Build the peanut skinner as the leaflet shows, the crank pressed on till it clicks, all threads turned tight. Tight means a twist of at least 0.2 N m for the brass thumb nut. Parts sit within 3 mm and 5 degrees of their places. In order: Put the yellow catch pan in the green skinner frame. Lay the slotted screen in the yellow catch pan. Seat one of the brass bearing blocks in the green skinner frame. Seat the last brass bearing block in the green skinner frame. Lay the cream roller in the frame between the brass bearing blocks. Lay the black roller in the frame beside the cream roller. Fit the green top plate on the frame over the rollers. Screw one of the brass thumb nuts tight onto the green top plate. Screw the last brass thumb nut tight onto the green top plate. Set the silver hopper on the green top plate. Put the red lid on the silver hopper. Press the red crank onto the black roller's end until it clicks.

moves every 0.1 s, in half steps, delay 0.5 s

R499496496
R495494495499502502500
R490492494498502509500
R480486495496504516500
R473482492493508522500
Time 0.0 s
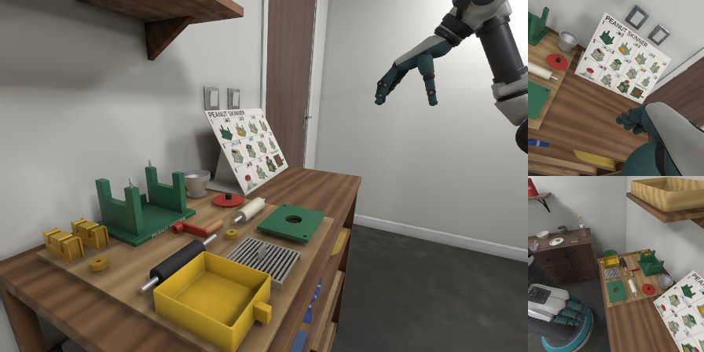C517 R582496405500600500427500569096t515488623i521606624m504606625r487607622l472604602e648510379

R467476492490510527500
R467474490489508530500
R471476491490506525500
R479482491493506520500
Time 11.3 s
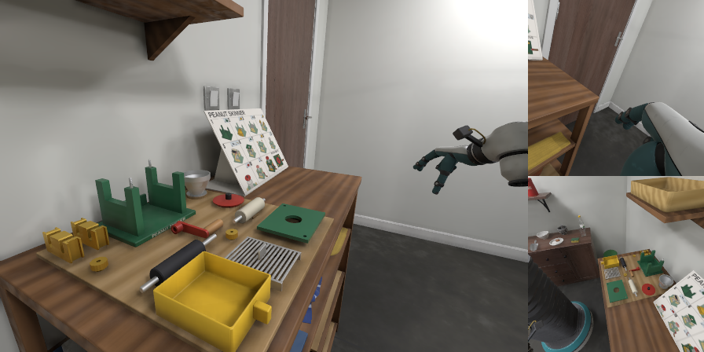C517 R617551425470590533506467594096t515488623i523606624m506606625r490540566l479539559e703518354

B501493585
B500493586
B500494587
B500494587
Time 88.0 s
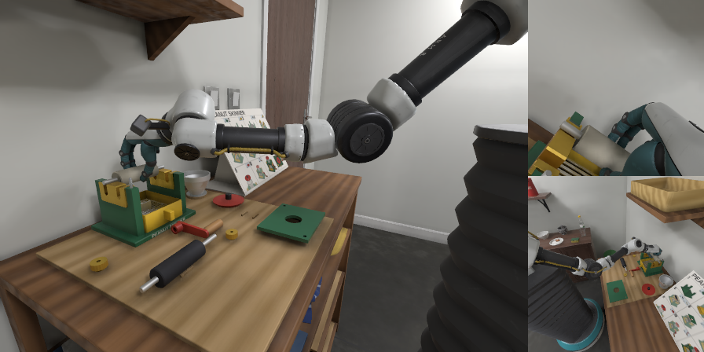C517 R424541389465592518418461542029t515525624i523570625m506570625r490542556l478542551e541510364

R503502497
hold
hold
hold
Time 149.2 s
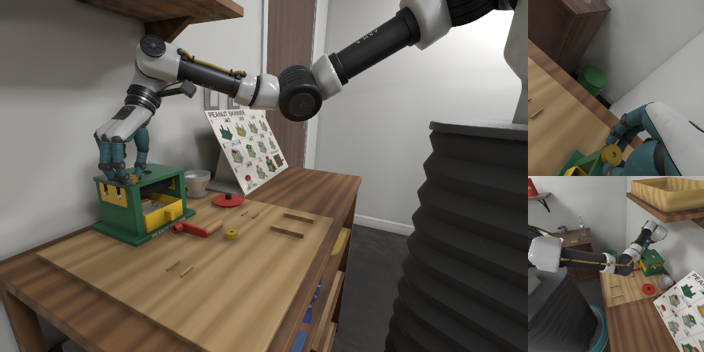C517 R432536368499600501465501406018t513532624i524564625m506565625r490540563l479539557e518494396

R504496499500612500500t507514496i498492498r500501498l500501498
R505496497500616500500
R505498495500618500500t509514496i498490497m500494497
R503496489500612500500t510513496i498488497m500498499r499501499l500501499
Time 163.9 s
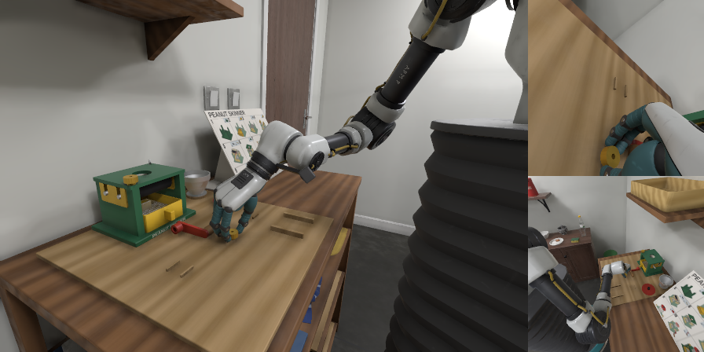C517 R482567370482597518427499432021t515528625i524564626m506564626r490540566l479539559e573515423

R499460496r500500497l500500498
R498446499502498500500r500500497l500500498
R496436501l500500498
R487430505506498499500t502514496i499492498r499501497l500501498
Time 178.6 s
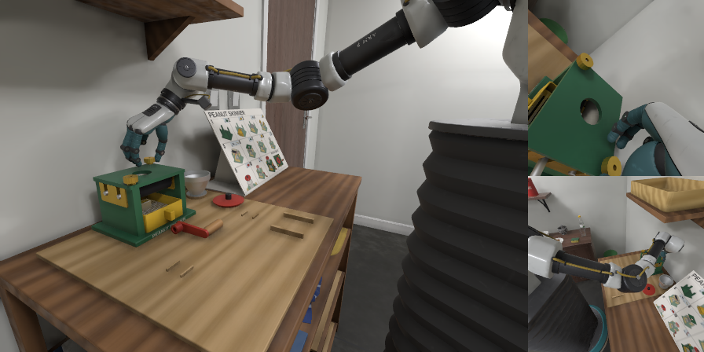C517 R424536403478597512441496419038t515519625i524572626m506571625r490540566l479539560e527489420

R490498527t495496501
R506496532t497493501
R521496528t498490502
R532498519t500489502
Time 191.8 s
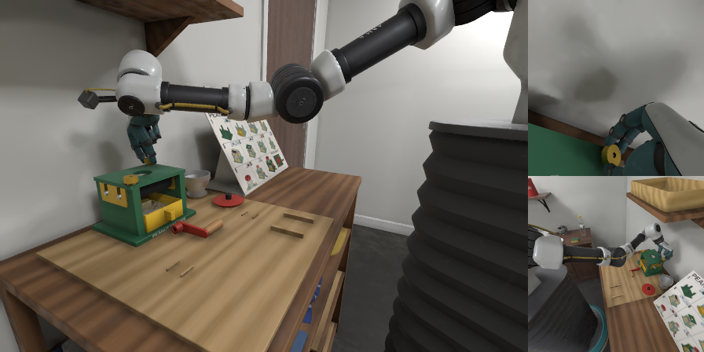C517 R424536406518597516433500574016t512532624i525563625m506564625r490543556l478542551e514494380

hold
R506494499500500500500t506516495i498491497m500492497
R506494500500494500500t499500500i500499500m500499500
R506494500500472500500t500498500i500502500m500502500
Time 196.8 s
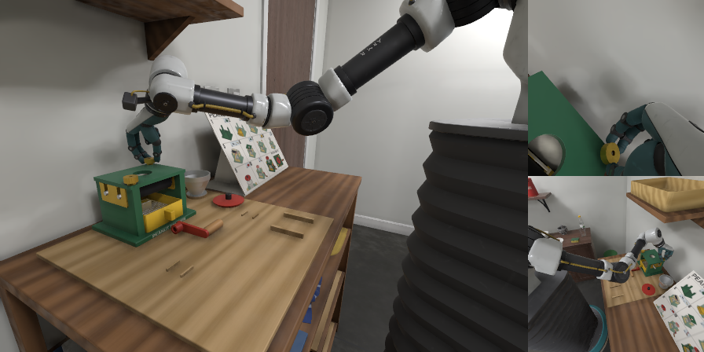C517 R425536407507597523406499534016t510534623i525567625m506564625r490540560l479540554e524502397

R500494492500526500500t512531485i497480493m500490496r500501499l500501499
R498494490500530500500r500502499
R498494490498528500500t513530485i496480493m499492497
R498494490498522500500t515530485
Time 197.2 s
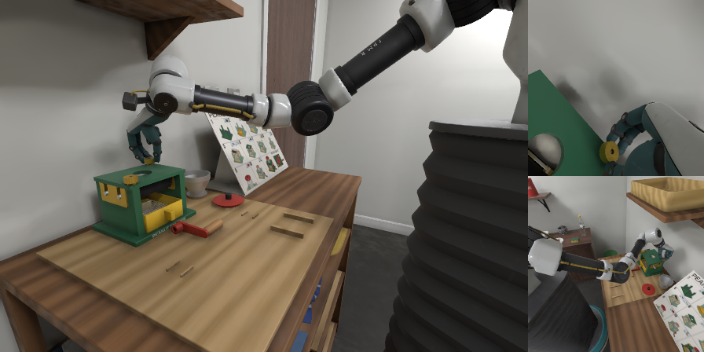C517 R425536407508597523407500536014t511536623i524568625m506562624r490541557l479540552e524502396

R498492490500512500500
Ri497479493m500496498
Rt515528486m501499500
R495492489
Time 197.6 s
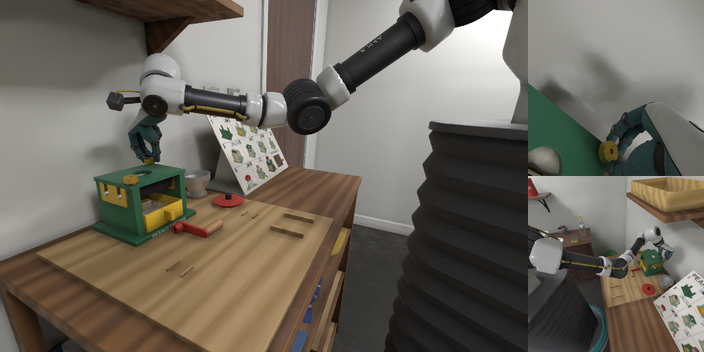C517 R425536407512597522415499552011t510537623i524567625m506560623r490543556l478542551e521501391

Rt514525488i498480494m500500501
Rt506512496i499491498
Rt500499500i499500500m499500499
Rt500498500i499502500m500502499
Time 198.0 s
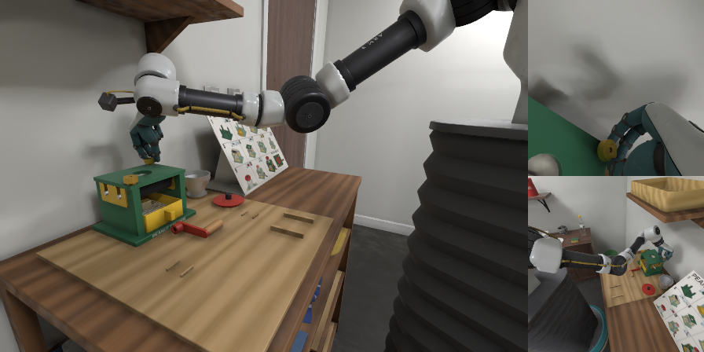C517 R426536408514597521419499559007t511539622i523567625m506555622r490543556l478542551e519500388

Rt501496500i500504500m500504500
Rt503488500i501509499m501511501r500499502l500499501
Rt505486501i501508500m501515503r500500504l501498505
Rt504488501i500502500m502516503r500499504l500499504
R501502498498498499500t502495501i500495500m502512503r500498506l500499503
R502498501498472499500t501500500m500502501r500498505l500500502
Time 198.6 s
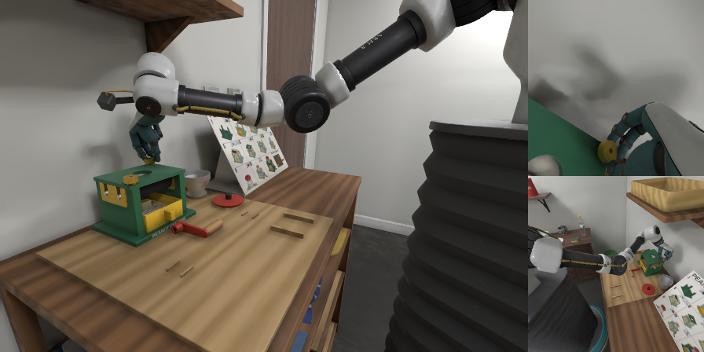C517 R425536407514597521419499559012t509536623i523569626m505556622r490543556l478542551e519500387

R504496501500434500500m500497500r500500503
R509494502500406500500m499495500r500500502l501500502
R511494501500398500500r500500502
R508494500498424500500l500500502
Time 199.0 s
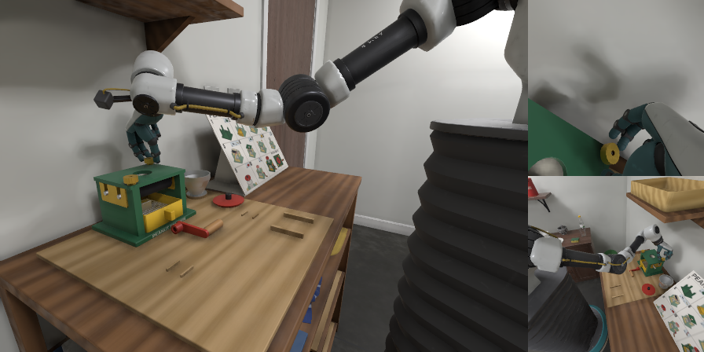C517 R425536406513597521419499559037t514523624i524577625m506571624r490542560l478540554e519499387

R503494497498462500500l500500502
R501496496
hold
hold
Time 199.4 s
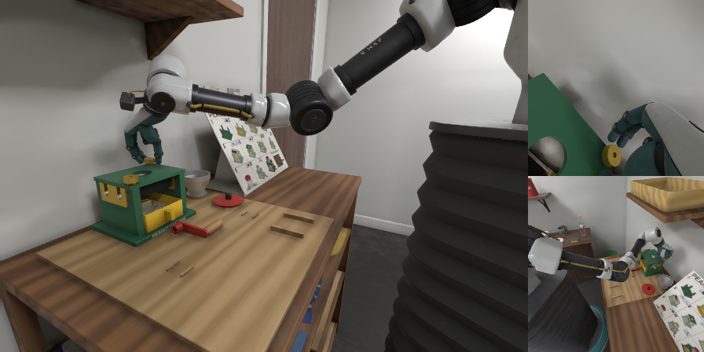C517 R425536406506597524403500525035t515522624i524572625m507573625r490541564l478540557e525502399

Rl500499501
hold
R502496501
hold
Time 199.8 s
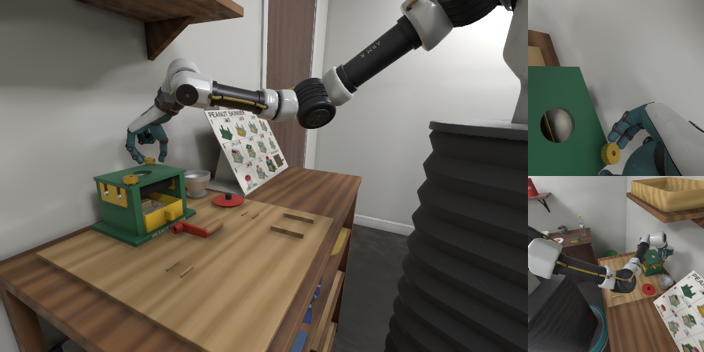C517 R425536406498597524400500491034t515522624i524572625m506571625r490541566l478540559e529500411

R502496500
R502496500
hold
hold
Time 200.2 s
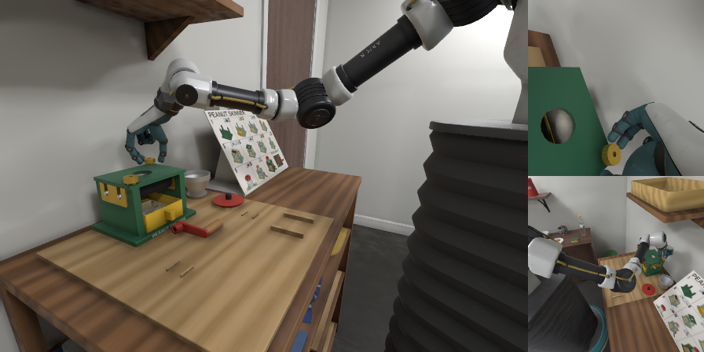C517 R425536406498597524400500491034t515522624i524572625m506571625r490541566l478539560e529500411

Rt500504501i500496501m500495500
R502496500500502500500
R502496500500504500500t500504500i500495500m500495500
R503496497500504500500t500505500i500493500m500494500
R503496497500504502500t500505500i500497500
R504496499500504502500t500505500i500498499m500500499
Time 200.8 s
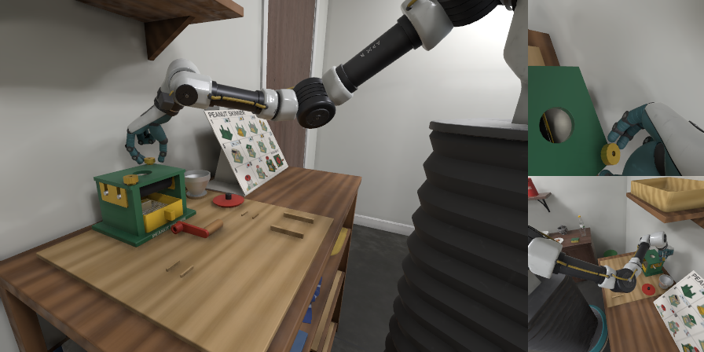C517 R425536407498597524400500491034t515523624i524571625m506571626r490541566l478539560e529499411

R506498499500504500500t500505500
R504498499500506500500t501512496i499489497m500492497r500500499l501501499
R503496497500518500500t503524490i498482495m500484494r500500497l501500497
R501496496500532500500t503525489i497481494m499483493
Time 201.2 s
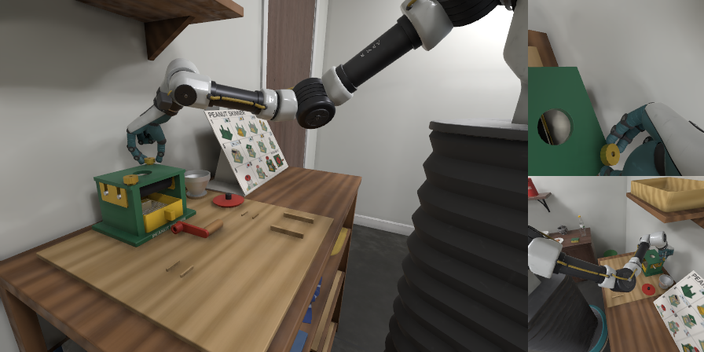C517 R425536406498597524400500493023t515528625i524567626m506565626r490541566l478539560e529500410

R500496494500538500500t504525490m499486494r500500497l501500497
R502496493502538500500t506528488i496482494m499485494r500500497l501501497
R503496495502526500500t509532486i497482494m500484493
Rt511534484i497481493m500483492r500500497l500500498
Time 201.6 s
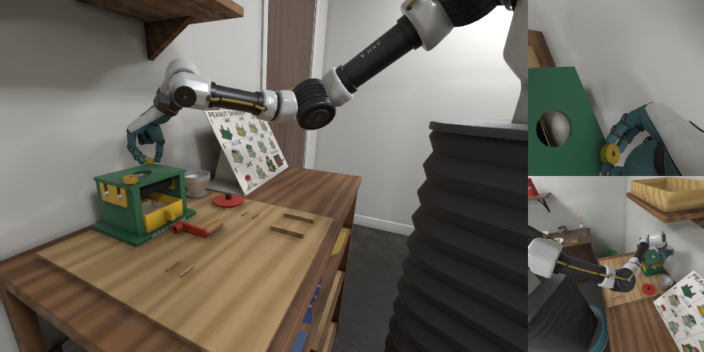C517 R425536407498597524400499497018t515532624i524566626m506564625r490541565l479539559e529500409

Rl500500498
Rt512534484r500501497l500500498
hold
R503494495500508498500t513534484m498482492r500501498l500501498
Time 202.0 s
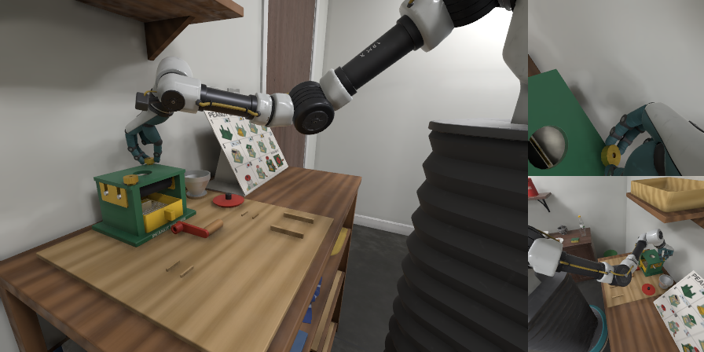C517 R424536406505597524402499522016t510532624i524563625m506563625r490541561l479540555e526502401

R503496495500520498500
R503496495500530500500t514534484r499501498
R502496493500536500500
R501496496500528500500r499501499l500501499
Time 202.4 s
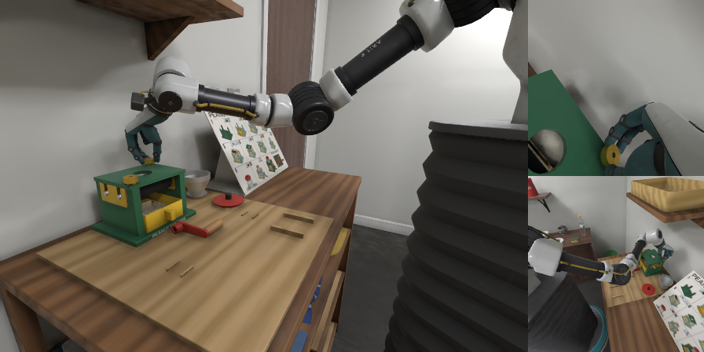C517 R424536406505597524403499524015t510532624i525563625m507563625r490541558l479540553e525502399

R503496495500516500500
R503496497
Rt513534483m500481490r500501500
hold
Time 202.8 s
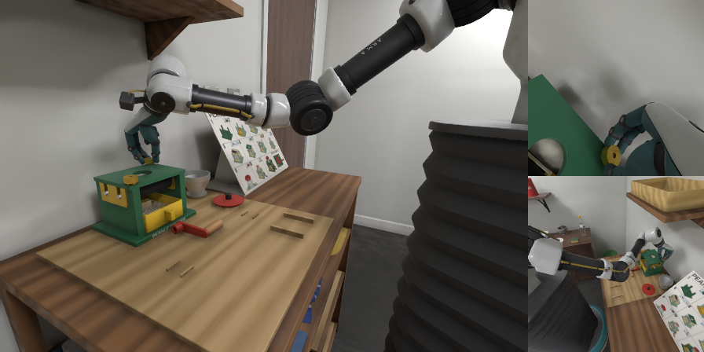C517 R424536406508597523407499537016t512532624i525562625m506563626r490542556l479541551e523502395

Rt511527489i496486495m499485493
Rt503510498i498495499m499494499
Rt499499500i500501500m498501500r500499500
Rt499497500i500503500m499503500
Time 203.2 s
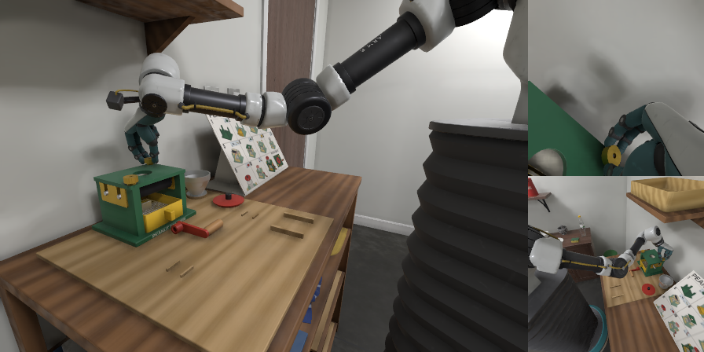C517 R424536406510597522411499546016t512532624i525562625m506563626r490543556l478542551e521501391

Rt500495499i500505499m499504499
Rt502491500i500509500m500508499r500499502l501498502
Rt503493500i499507500m501507499r500498506l501498505
Rt503497501i499503501m501502500r500500505l500499504
Ri499500500r500499503l500499503
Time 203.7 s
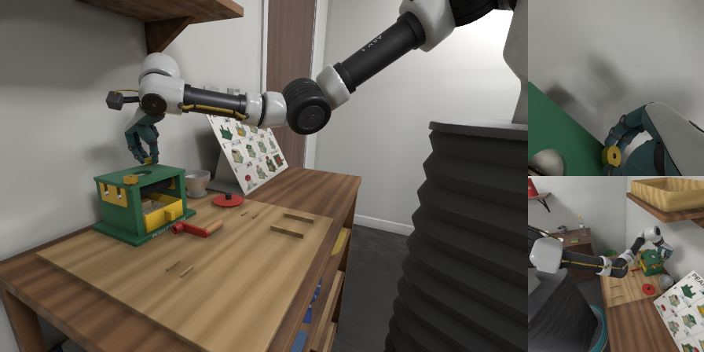C517 R424536406510597522411499546018t512530624i525563626m506565626r490543556l478542551e521501391

R502492500r500500502l500500503
R502488500m500499500r500500502
R503480497r500500502l500501503
R503474495r500500502l500500502
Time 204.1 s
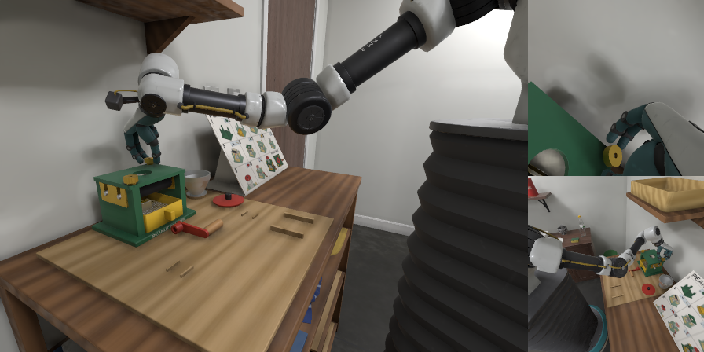C517 R424536405511597522412499547034t513523624i525571625m506573625r490541558l479540553e521501391

R501468496r500500502
R501466496r500500502
R501470498l501500501
R503476497
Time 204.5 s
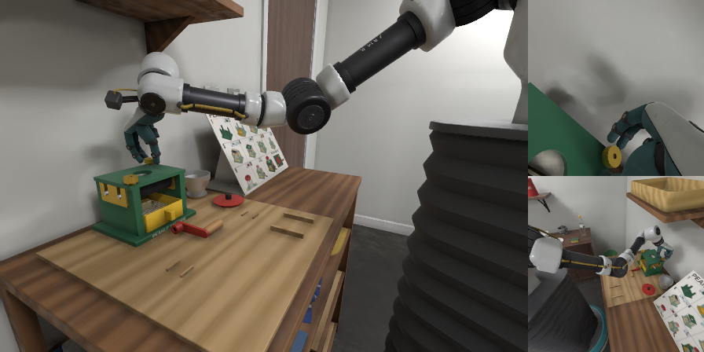C517 R424536405511597522412499547033t515523625i524571625m506571625r490541563l478539557e521501391

R504484499
hold
hold
hold
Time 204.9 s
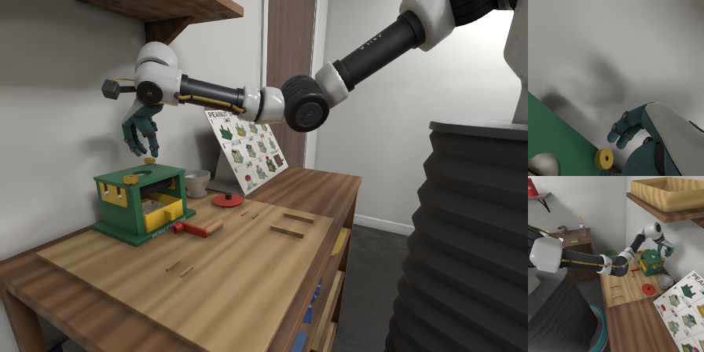C517 R424530405510597522412499547033t515523625i524571625m506571625r490541565l478539559e520499390

hold
hold
R503496497
hold
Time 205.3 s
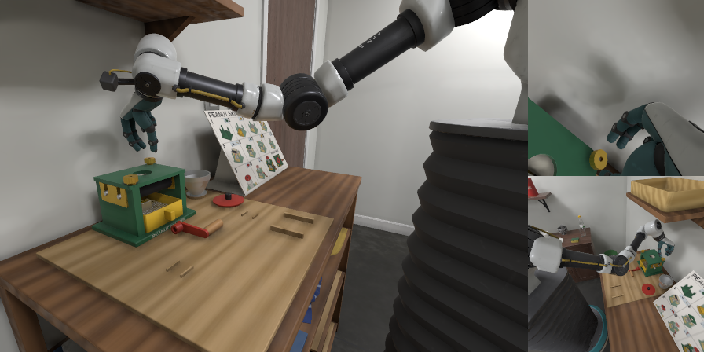C517 R424528404511597522412499547033t515523625i524571625m506571625r490541566l479539560e519499391

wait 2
R509496504499506502500t500488500i500512500m500511500
R515496509498512507500t500477500i500524500m500523500
R523496517495522512500t500467499i499529500m500533500
R531498525494530516500i499521499
R539500532491540521500
R547504538488548526500i500505499
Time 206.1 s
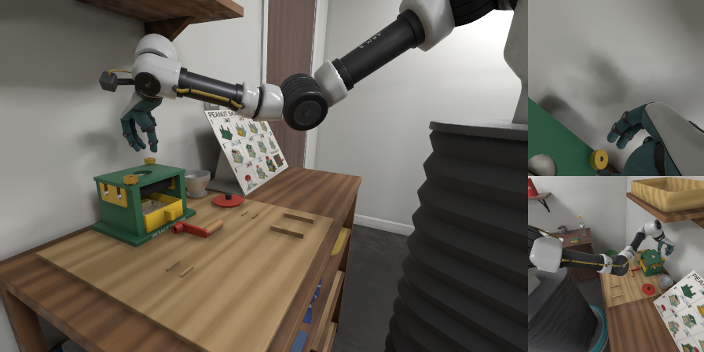C517 R424528404511597522412499547034t515522625i524571625m506571625r490541566l479539560e519499390

R551508539486554528500
R551510539488554528500
R548512537488554528500
R548514537486554528500
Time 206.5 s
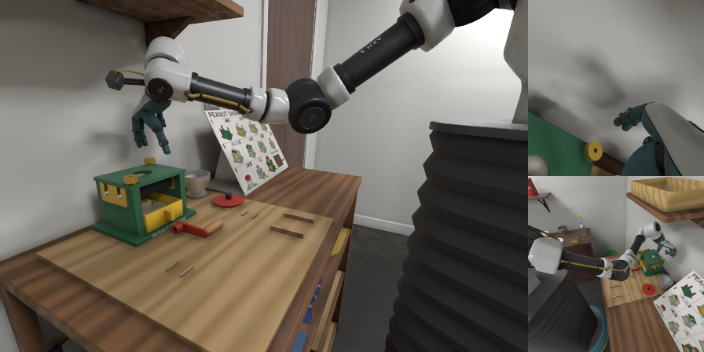C517 R428528408505598517421494561096t515490623i523602625m506605626r490541566l479539560e522501395

R548518535486556528500
R546520536488554528500
R544524534488554528500
R543526531488552526500
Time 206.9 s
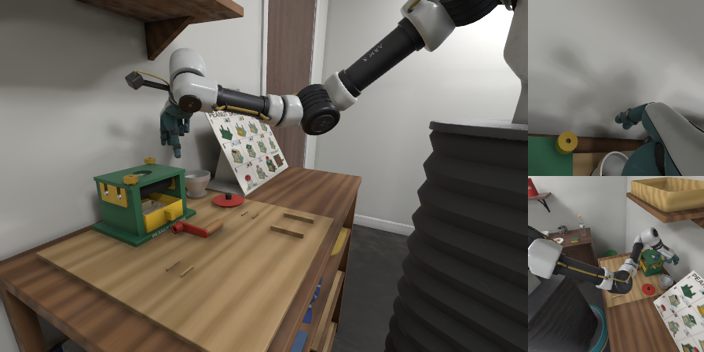C517 R437531416490599509450487586096t515488623i523606624m506606626r490541566l479539560e531503408

R537524526489548523500
R530520521490538519500
R522514515493528514500
R515508509496518509500
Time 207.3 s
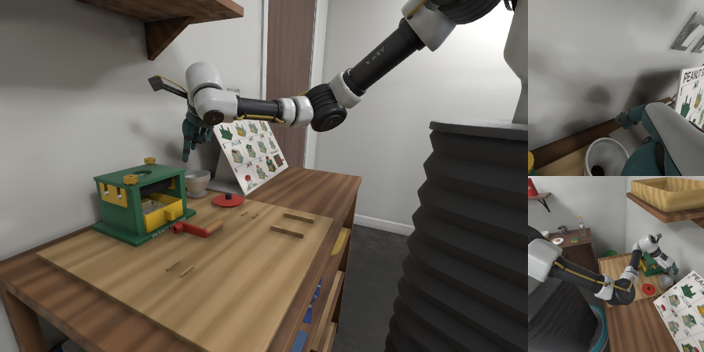C517 R445535423473596507488490599096t515488623i523606624m506606626r490541566l479539560e538502418

R507502502497510505500
hold
R501496498500500500500
hold
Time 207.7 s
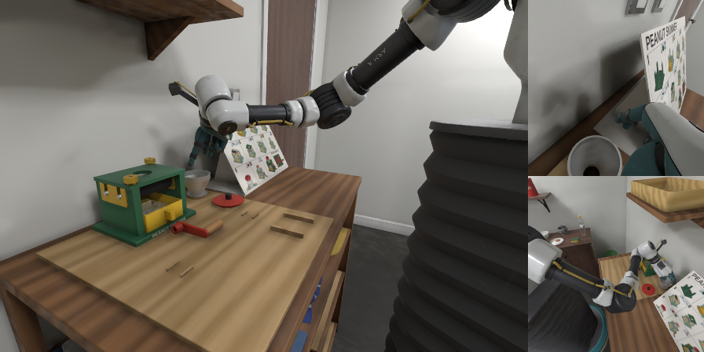C517 R452540429461592510520498598096t515488623i523606624m506606626r490541566l479539560e542501423

hold
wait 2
R500498498
hold
hold
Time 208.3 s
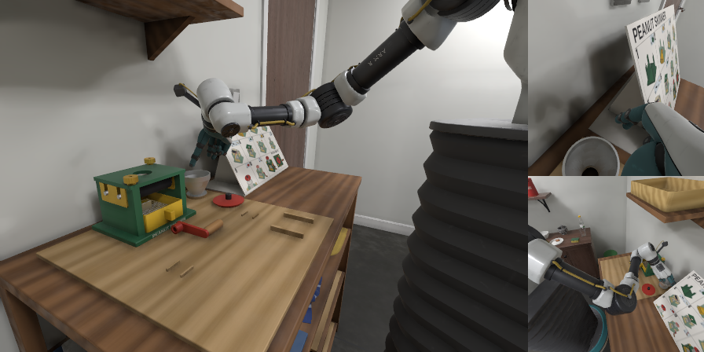C517 R453541430459590511526500597096t515488623i523606624m506606626r490541566l479539560e543501425

R500496498
hold
hold
hold
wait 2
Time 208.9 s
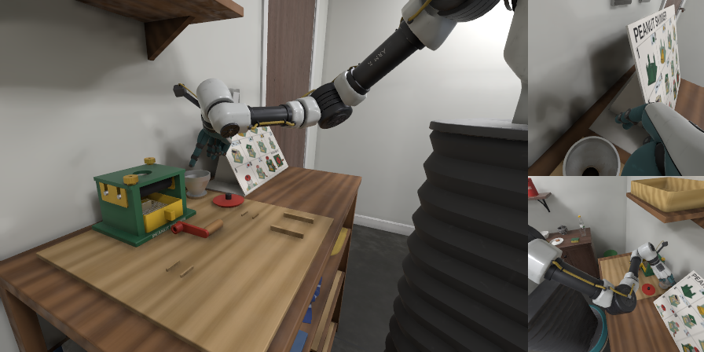C517 R453541429459590511526500597096t515488623i523606624m506606626r490541566l479539560e543501424

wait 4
R498510499
R490522500
R484536502
R480542503
R484542500
R488532501
R492518500
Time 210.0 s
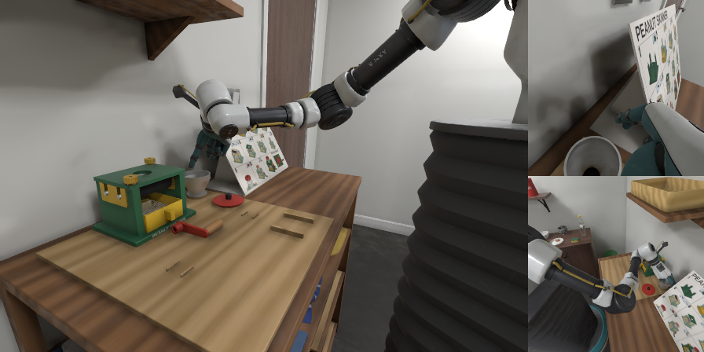C517 R452543430459591511526500597096t515488623i523606624m506606626r490541566l479539560e543502423

R494508501
hold
hold
hold
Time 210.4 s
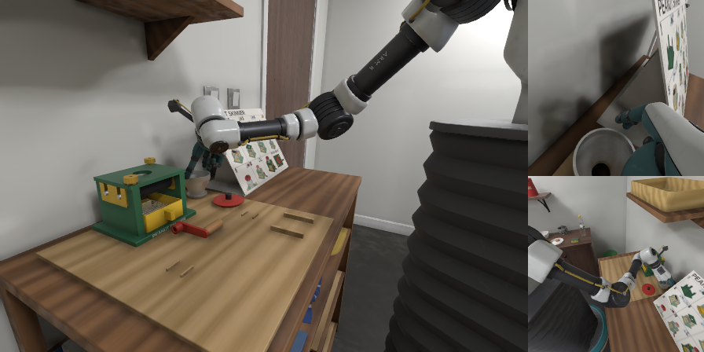C517 R448551430459591511526500597096t515488623i523606624m506606626r490541566l479539560e541507416

hold
hold
hold
hold
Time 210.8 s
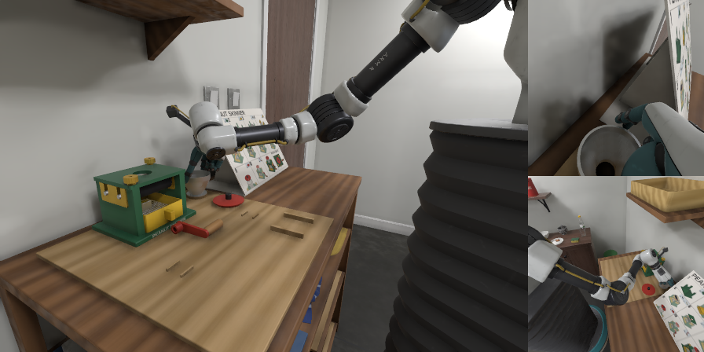C517 R447554431459591511526500597096t515488623i523606624m506606626r490541566l479539560e541509413

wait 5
Rt500510502i500495501m500495500
hold
Ri500494501
Rt500505500i500495500m500496500
Ri500495500m500496500
Rt500498500i500501500m500496500
Rm500495500
hold
Rm500500499
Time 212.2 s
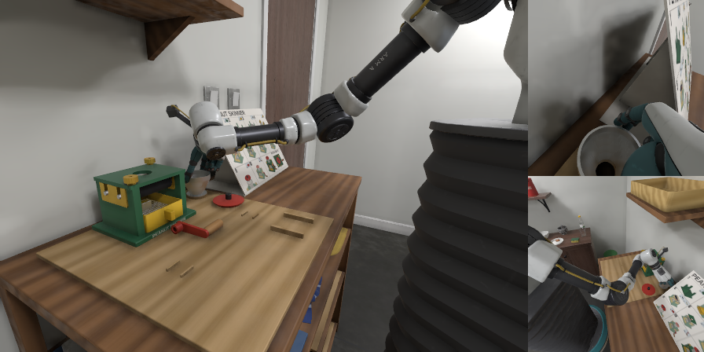C517 R447554431459591511526500597090t515496625i523601625m506602626r490541566l479539560e541509413

Rt500506501i500497501m500499500l500500499
Rt501512501i500494501m500496500r500500497l500500497
Rt501516501i500493501m500493500
Rt500513501i500494501m500492500r500500497
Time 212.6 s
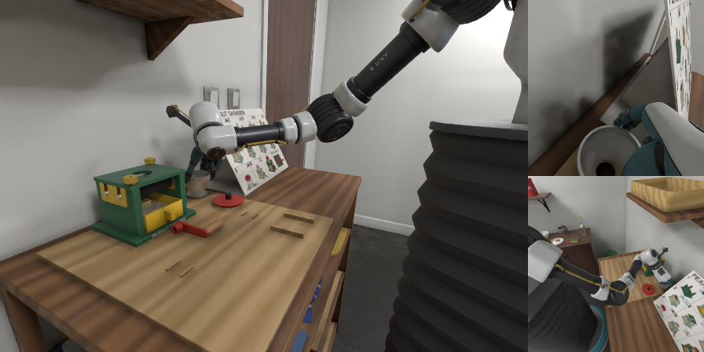C517 R447554431459591511526500597087t515496625i523599625m506597625r490541566l479539560e541509413

R501492498t500513501i500493501m500490500r500500497l501501498
R501484498l501501498
R501470496500498500500m500491500r500500497l501501498
R500460492500496500500r500500497l500500498
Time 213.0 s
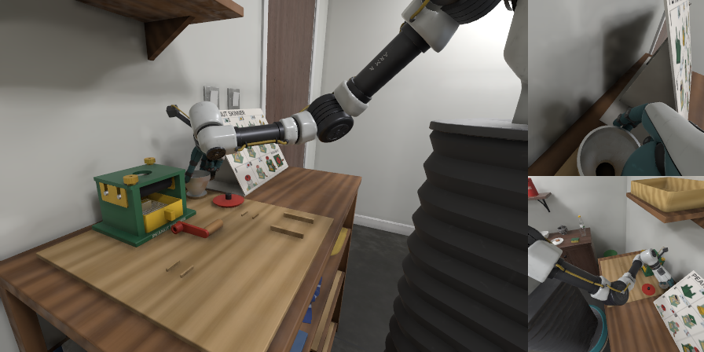C517 R447554431459591511526500597084t515498625i523598626m506597625r490541565l479540559e541509413

R499442486500492500500
R495430481500488500500r500501497l500500498
R491418471500482500500
R486414462500478500500
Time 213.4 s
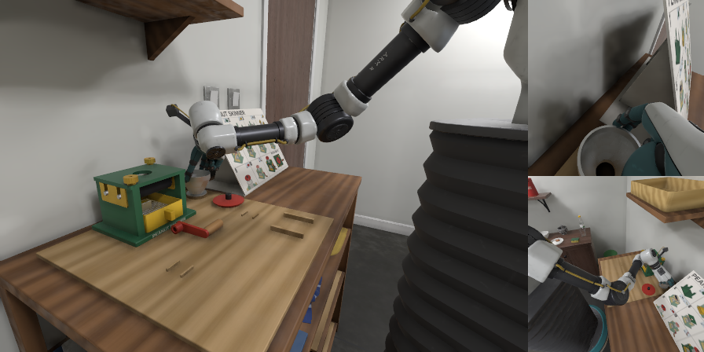C517 R447553431459591511526500597082t515499625i524596626m506596625r490541561l479540556e541508413

R482410453500476500500r499501499l500501498
R478416446500476500500
R474424438500474500500
R472436431500474500500
